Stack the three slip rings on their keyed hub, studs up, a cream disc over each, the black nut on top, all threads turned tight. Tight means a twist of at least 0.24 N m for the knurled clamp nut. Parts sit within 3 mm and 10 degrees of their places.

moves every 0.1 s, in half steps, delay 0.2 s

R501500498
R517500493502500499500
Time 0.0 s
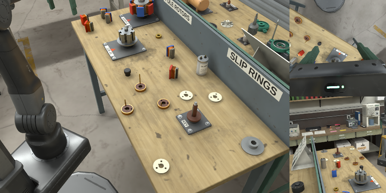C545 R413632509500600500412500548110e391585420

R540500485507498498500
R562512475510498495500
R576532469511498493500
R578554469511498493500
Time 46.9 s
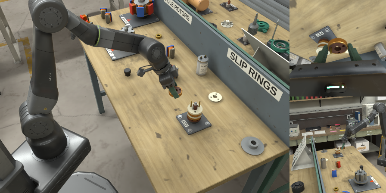C545 R529694449540592503493499600056e428593433

R564492446500470500500
R548496458501476498500
R523498478499486498500
hold
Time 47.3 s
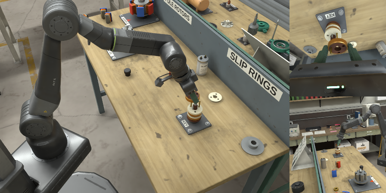C545 R544691437538592512471499596056e437596428

R498496501
hold
hold
R498506499
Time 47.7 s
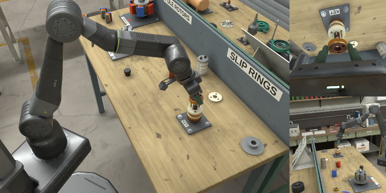C545 R546691435538591513467500594056e440597427

R498514499
R498520499
R498524499
R498526499
R496526499
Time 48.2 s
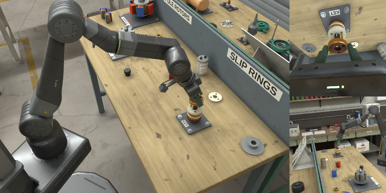C545 R547694435538591513467500594056e441598427

R496524499
R498522499
R498518499
R498514499
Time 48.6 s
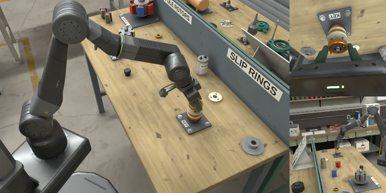C545 R546700435538591513467500594056e444599428

hold
R498500499
hold
hold
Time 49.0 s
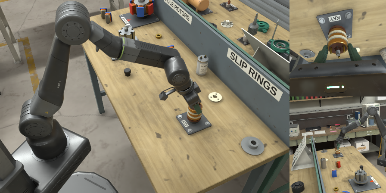C545 R546703435538591513467500594056e445600428

R498500499500498500523
hold
hold
hold
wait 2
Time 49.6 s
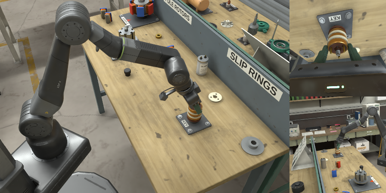C545 R546703435538591513466500594056e445600428

hold
hold
R505488504500504500500
R519474508500510500500
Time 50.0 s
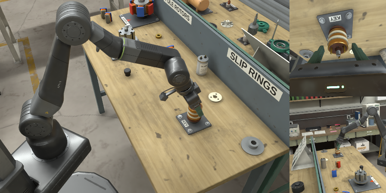C545 R547704435538592513466500594079e446600428

R540476514501518498500
R562488523501528498500
R574498533501536498500
R570498538501538496500
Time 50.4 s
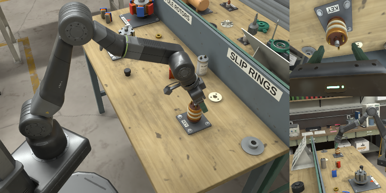C545 R553700437540591510476500597079e447601429

R558496544499538496508
R545496551499538498500
R530500559501538498500
R518506564501538496500
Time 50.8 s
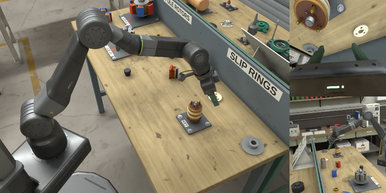C545 R568700446542591497505501600079e458610437

R506518571499538496500
R498536577499536496500
R491546572501532498500
R489546557501526498500
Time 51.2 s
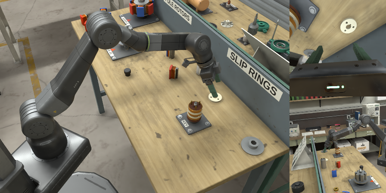C545 R572703461541590485534500594087e463618448

R491532537501518498500
R493512517
hold
hold
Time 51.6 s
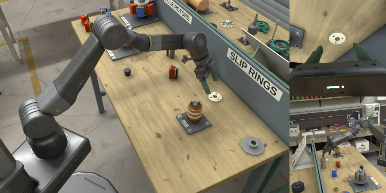C545 R571712472539590478549500587087e466627457

hold
hold
R507518492
R515540486499502498500
R519550485
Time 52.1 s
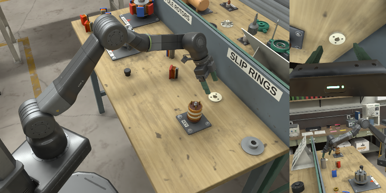C545 R571712472539590478549500587087e466627458

R519544487
R514532489
R506524493
R503510497
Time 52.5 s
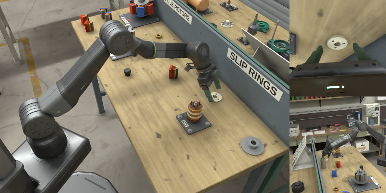C545 R575722469539589477550500587087e471633458

R501502498
hold
R496496499500500500467
hold
hold
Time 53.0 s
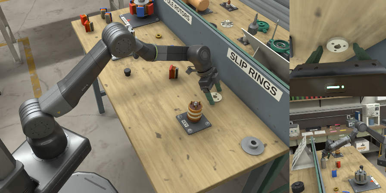C545 R576725469539589477550500587087e473635458

hold
hold
hold
hold
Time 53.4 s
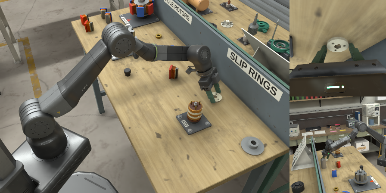C545 R576725469539589477550500587060e473635458

R498498499500500500493
R498498499500500500504
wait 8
R496498499
hold
hold
hold
R496472499
R496444499500498500500
R490420491500490500500
R486408483500482500500
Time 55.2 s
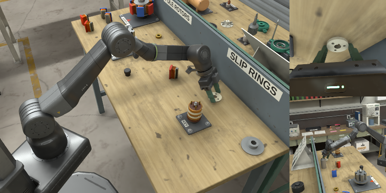C545 R576723469539589477550500587060e472634458

R480404475500474500500
R475412472500470500500
R473424471500466500500
R473440471500464500500
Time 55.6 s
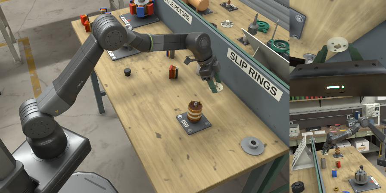C545 R574704466542589483538500592060e465623452

R474464469500466500500
R473482471500466500500
R473492471500466500500
R471496470500466500500
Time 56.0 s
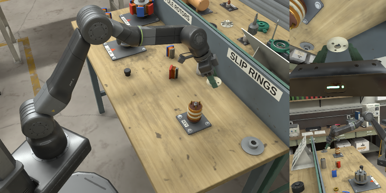C545 R568691459545589494513500599060e456611444

R471498470500464500500
R471498470500464500500
R471496470500466500500
R469498470500466500500
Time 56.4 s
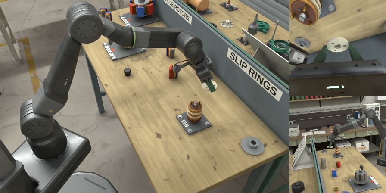C545 R563691453545589506486500599060e451605437

R469498470500464500500
R471498470500464500500
R471498470499464502500
R469498470499464502500
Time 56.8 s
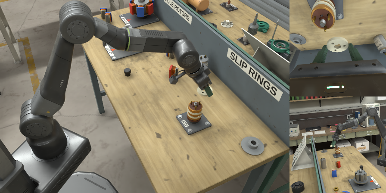C545 R557691446542589518460500592060e447601431

R469498470500464500500
R469498470500466500500
R474498475500472500500
R480498482500478500500
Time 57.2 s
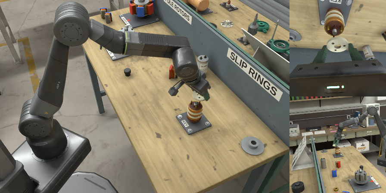C545 R550691440535589529436500577060e445599425

R488498490500488500500
hold
hold
hold
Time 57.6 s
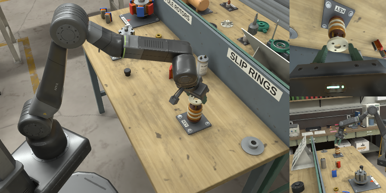C545 R546691436530589534425500566060e444599422

hold
R498506501
R498514501
R499522502498500499500
R499524502
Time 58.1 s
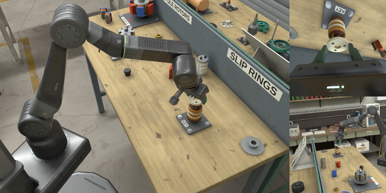C545 R546692436530589534425500566060e444599422

R498524499
R496522499
R498518499500500500500
R498514499
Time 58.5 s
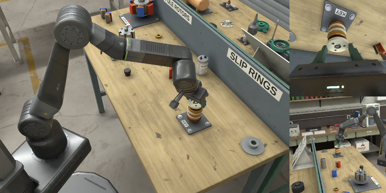C545 R547697436530589534424501566060e447600423

hold
hold
hold
R498502501500500500523
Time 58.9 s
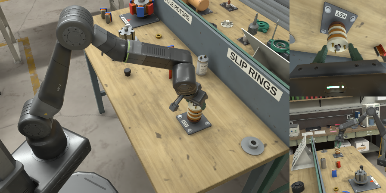C545 R547700436530589534424501566060e448601423

hold
hold
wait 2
R498496499
R498492499
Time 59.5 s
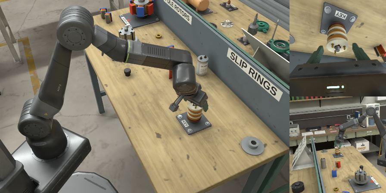C545 R547700436530589534424500566083e448601423

R496470501500498500500
R489450509498496501500
R462456537495486503500
R437476565492474506500
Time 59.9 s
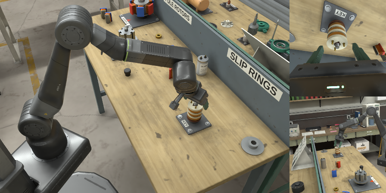C545 R546696436529589534424500565083e447601423

R424490578489470507500
R421498581489468507500
R422500579489468507500
R423500577488468507500
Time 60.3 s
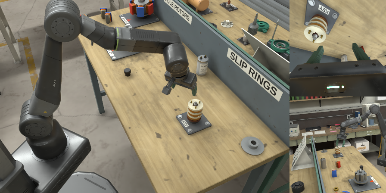C545 R533692450519593532413501549083e439596427

R423498577488468505500
R423500577489468503479
R424500578489468503500
R424498578487468502500
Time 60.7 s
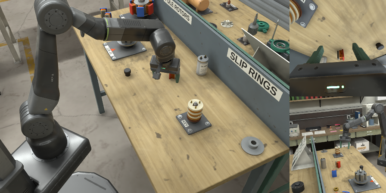C545 R516692468508596527404501526083e431594433

R425500576487468502500
R425500576489470503500
R425498576487470500500
R425500576488468498500
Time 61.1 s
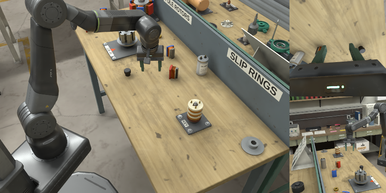C545 R500692485501598518400500502061e425593440

R428512574488468498500
R431526571488470498500
R436542566490472499500
R442554560492474498500
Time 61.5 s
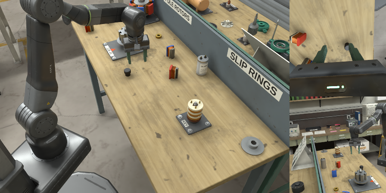C545 R484694502499600507402500478062e419593447

R452552548492480498500
R462542537494486498500
R480522519498492499500
hold
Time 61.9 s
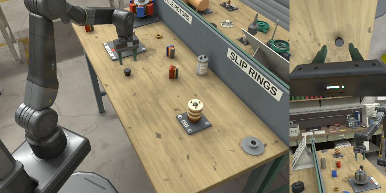C545 R473705515500600500408499461062e418596458

R499498498
hold
hold
hold
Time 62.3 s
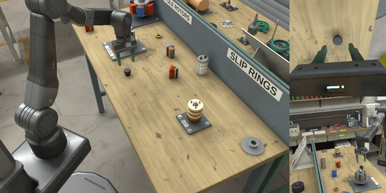C545 R471707516500600500409499459062e418598461

R501500498
hold
R501500498
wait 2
R499520498501500498500
R497544497
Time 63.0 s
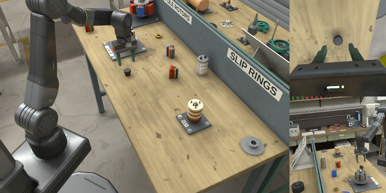C545 R472707516500600500409499459062e418598461

R496552499
R498548499
R499540498
R499526498
